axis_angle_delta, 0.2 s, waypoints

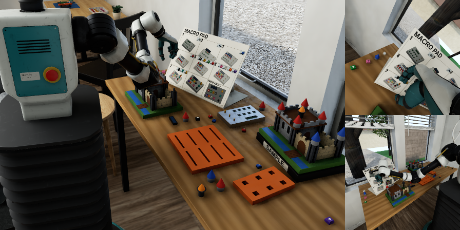R 521 -538 160, -2 1 -100, 38 -92 -2, 37, tips 15 21 124, 24 73 125, 7 73 125, -10 40 66, -22 39 59. Base. Camera -1001 -171 728, 84 -22 -50, -25 -97 0

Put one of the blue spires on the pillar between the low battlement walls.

position: -0.1 0.0 0.1; gripper: 3.7; thumb: 0.0 -0.1 0.0; middle: 0.0 0.0 0.0; ring: 0.0 0.0 0.0; little: 0.0 0.0 0.0
base: 0.4 -0.1 0.1
